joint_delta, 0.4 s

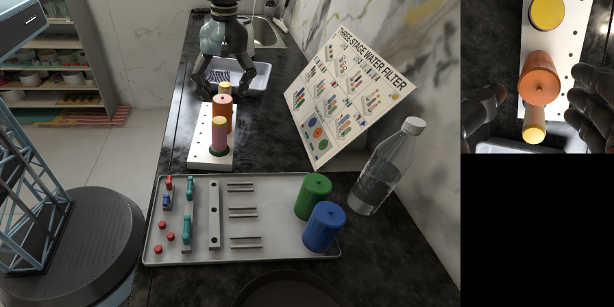R joints -40 52 -55 112 59 50 139, 673 -6 173, 1 0 -100, -99 12 -1, 71, tips 0 -49 176, 30 46 178, 0 46 178, -30 46 178. Torso joints 625. Base. Camera 618 -618 516, 9 72 -69, 99 -10 3

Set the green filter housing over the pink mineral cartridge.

R600492551438439497217499t500501500i500500500m500499500r500500500 T501
